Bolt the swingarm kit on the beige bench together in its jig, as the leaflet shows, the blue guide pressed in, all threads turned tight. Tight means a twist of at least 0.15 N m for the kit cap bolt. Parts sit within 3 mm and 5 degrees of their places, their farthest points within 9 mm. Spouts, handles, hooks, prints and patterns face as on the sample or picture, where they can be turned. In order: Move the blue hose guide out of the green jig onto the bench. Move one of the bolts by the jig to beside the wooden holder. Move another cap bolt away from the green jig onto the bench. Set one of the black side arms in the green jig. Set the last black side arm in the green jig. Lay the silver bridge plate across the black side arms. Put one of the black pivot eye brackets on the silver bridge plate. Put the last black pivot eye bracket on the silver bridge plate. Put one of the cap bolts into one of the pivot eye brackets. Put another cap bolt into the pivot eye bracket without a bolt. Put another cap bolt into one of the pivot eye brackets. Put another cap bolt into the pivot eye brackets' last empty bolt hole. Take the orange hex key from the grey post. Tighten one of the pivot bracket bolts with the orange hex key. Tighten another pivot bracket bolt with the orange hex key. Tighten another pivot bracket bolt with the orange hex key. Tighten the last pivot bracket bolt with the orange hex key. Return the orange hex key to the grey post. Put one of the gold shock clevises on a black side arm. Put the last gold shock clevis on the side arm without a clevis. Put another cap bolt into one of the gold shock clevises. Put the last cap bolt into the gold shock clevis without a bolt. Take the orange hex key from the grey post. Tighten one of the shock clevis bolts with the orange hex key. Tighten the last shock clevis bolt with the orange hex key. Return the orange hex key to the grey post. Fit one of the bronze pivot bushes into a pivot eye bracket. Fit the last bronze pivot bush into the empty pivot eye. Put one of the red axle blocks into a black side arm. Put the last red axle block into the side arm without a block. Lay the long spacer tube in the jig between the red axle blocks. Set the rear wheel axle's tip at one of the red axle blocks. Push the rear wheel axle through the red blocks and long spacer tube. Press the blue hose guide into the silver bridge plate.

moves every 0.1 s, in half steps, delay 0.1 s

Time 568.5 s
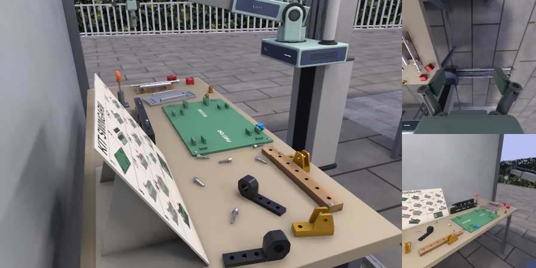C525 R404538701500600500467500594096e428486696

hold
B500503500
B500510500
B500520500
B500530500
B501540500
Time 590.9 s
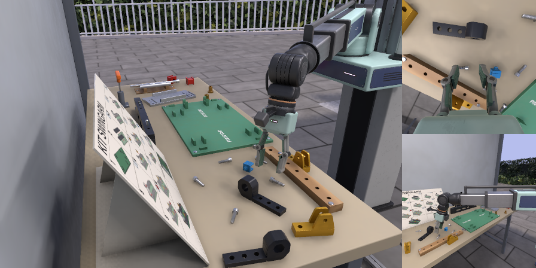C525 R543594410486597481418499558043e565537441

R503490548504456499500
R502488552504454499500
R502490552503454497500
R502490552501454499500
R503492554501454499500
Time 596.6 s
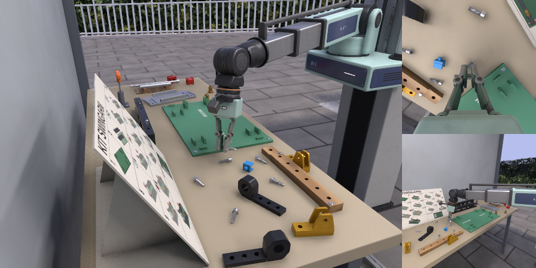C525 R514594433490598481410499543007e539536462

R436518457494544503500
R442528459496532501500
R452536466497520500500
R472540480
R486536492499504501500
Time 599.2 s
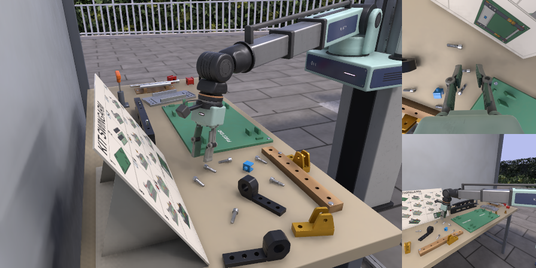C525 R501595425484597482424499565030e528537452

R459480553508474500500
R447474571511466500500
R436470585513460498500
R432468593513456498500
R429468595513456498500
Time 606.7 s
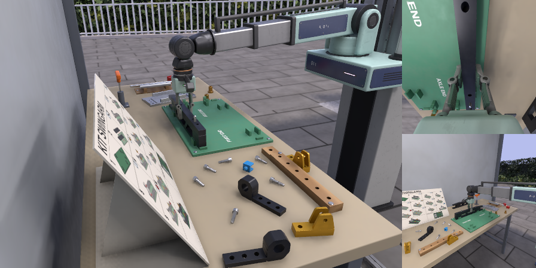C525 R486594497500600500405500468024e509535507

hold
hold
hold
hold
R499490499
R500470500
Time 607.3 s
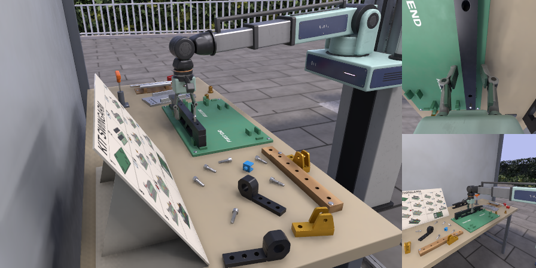C525 R486594497500600500405500468048e509536507

R497448500
R493432501
R469432506
R434442513500498500500
R400458522500496500500
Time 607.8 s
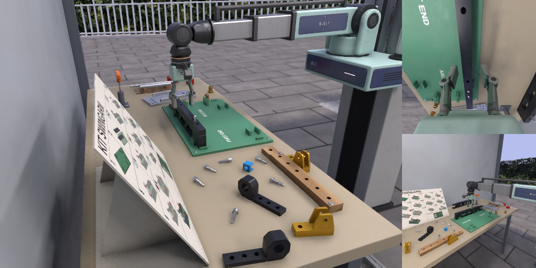C525 R483583498500600500405500468048e507527507

R379472527
R372482528500496500500
R369486528
R370492527501496501500
R369494528501496501500
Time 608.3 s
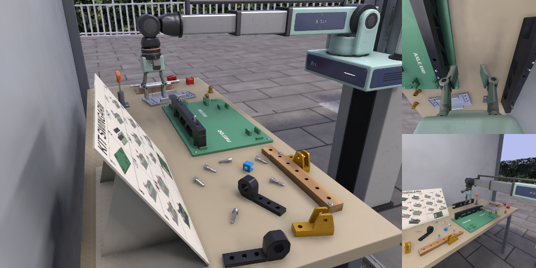C525 R457577504500600499406500465048e483521511

R369498528
R369500528500496500500
R369504528
R370508527500496500500
R377516528
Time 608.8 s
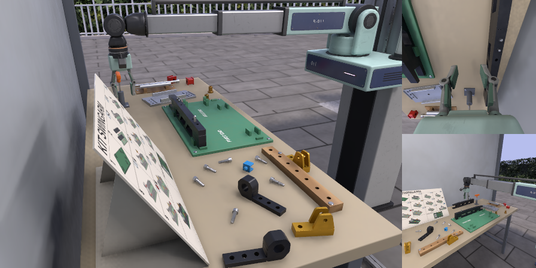C525 R428577510501600500407500463048e455520515

R390522524
R414528519
R448532510
R476528504
hold
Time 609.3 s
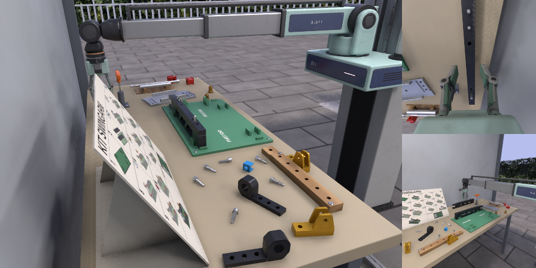C525 R409582514501600500408501462048e433525519

hold
hold
hold
R501518499
R500536497
R500554497
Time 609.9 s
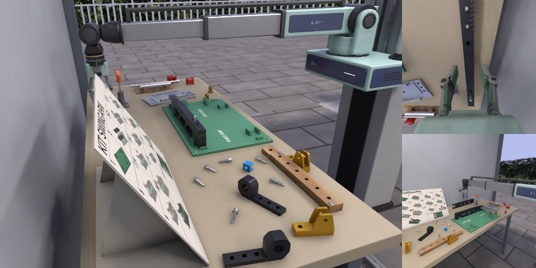C525 R408584515500600500408500462048e433527520

R499556499
R500550500
R500540500
R500522500
hold
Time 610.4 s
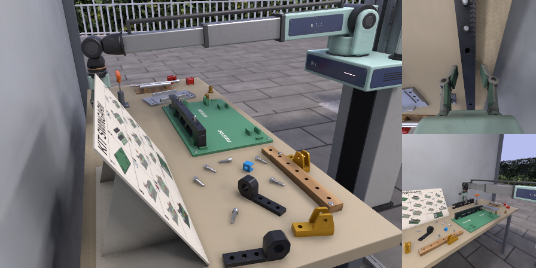C525 R408595514500600500408500462048e433537519

hold
hold
R500500500501498501460
R500500500501498501460
R500500500500500500460
hold
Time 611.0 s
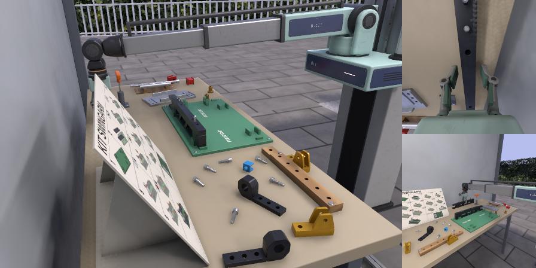C525 R408596514500600500408500461048e433538519

hold
hold
R500500500500500500463
hold
R500490500
R500472500
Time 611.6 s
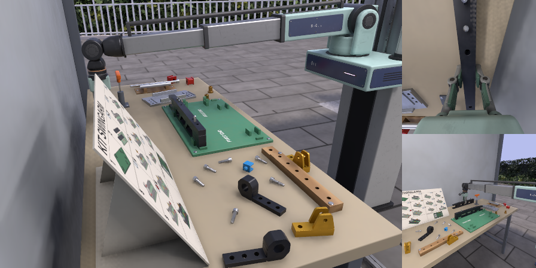C525 R408596514500600500408500462024e433538519

R500440500
R501402499
R503368500
R503356500
R506354500500504500500
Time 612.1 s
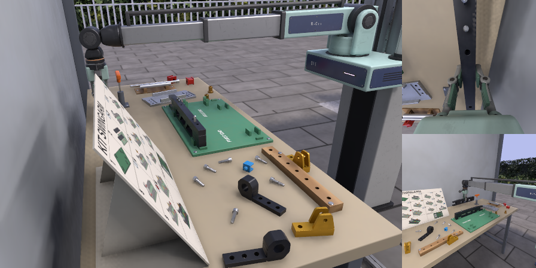C525 R408584514500600500408500462024e433527519

R514360500500510500500
R525378500499522501500
R538404501499534501500
R550432501500542500500
R552454501500544500500
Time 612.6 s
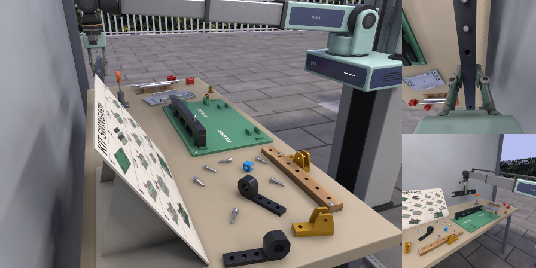C525 R412557514500600500404500473024e436502519

R552464498500544500500
R554472500500544500500
R554478500500544500500
R552482501500544500500
R552482501500546500500
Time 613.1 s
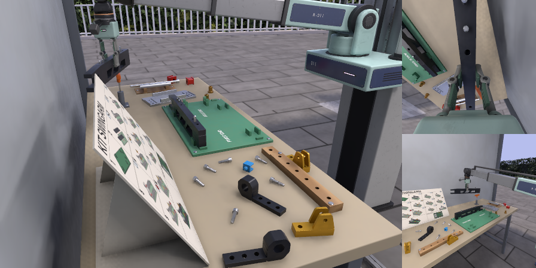C525 R423551514500600500400500508024e447497519

R552484501500544500500
R554488500500544500500
R554490500500542500500
R555492501500544500500
R555494501500544500500
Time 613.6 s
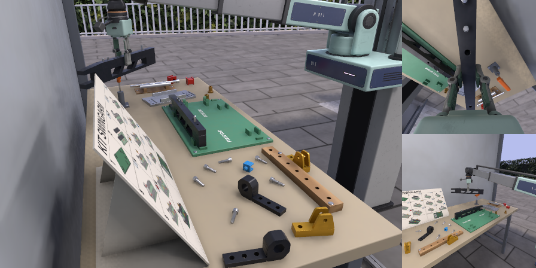C525 R434549514500600500409500541024e459496519

R555496501500544500500
R555496498500544500500
R555496498500544500500
R557498500500544500500
R555500501500544500500
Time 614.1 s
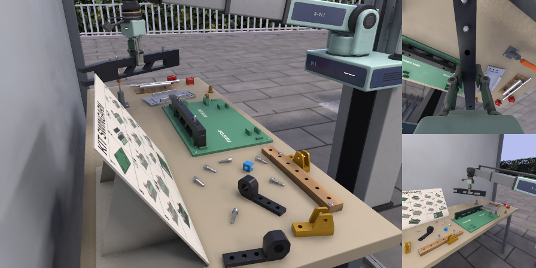C525 R446550514500600500429500570024e470497519

R555502501500544500500
R555502501500546500500
R557502500500546500500
R557502500500544500500
R557504500499544501500
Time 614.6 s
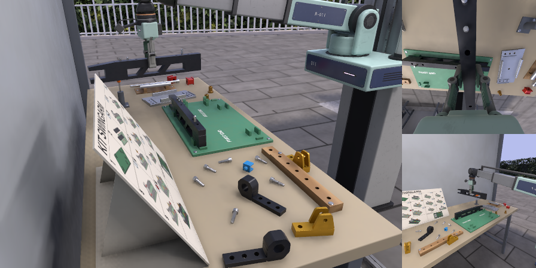C525 R458552513500600500458500591024e482499519

R557504500499544501500
R558506501500544500500
R558506501500544500500
R558508501500544500500
R559508499500546500500
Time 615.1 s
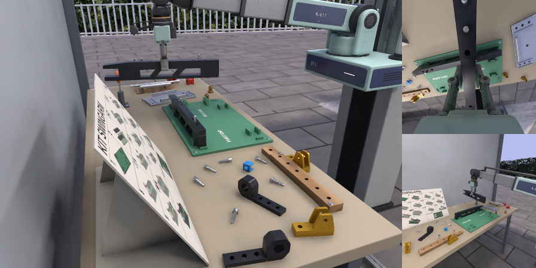C525 R470555513500600500492500600024e494501520

R559508499500546500500
R559508499500544500500
R558510501500544500500
R561512501500544500500
R561514501500544500500
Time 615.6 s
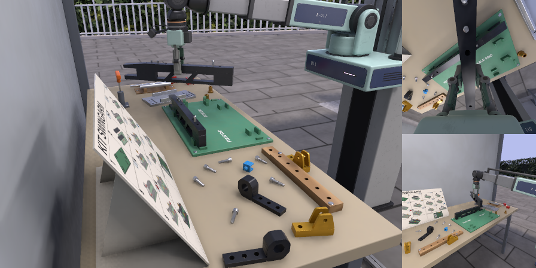C525 R483558513500600500527500596024e507505520

R562514499500544500500
R562514499500544500500
R564516498499546499500
R565518499500546500500
R566520501500544500500
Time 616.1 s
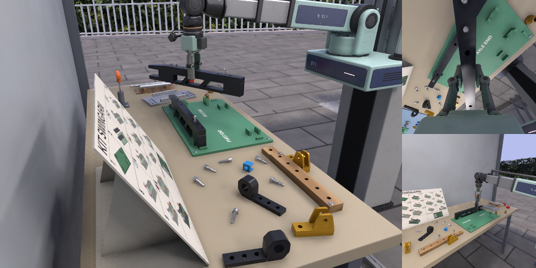C525 R496563513500600500559500581024e520509520

R569520501500544500500
R571524499500544500500
R574528499500544500500
R579534499500544500500
R588542502500544500500
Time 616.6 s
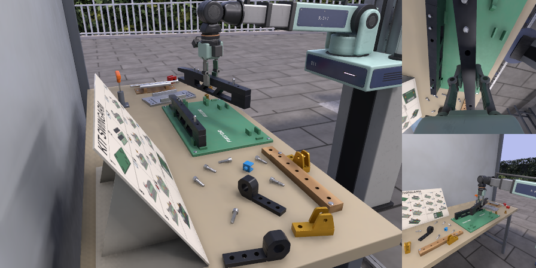C525 R511570512500600500583500555024e534515521

R592550501499536501500
R586560501500524500500
R565556499
R538546501
R517528500
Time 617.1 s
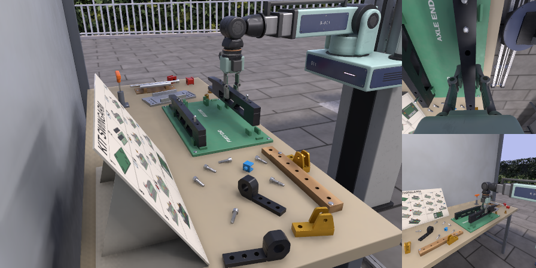C525 R529583512500600500594500533024e552526522

R504510501
hold
R500494500
R500492500500502500500
hold
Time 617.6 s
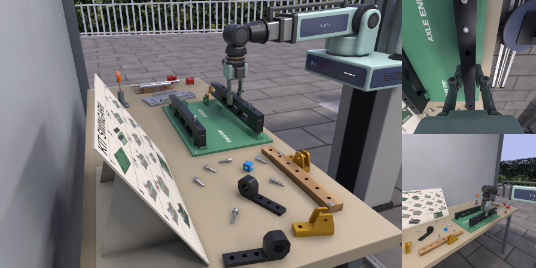C525 R531587512500600500594500534024e554529522

hold
hold
R501498501497502500500
R501504501494502500500
R501510501
R501514501
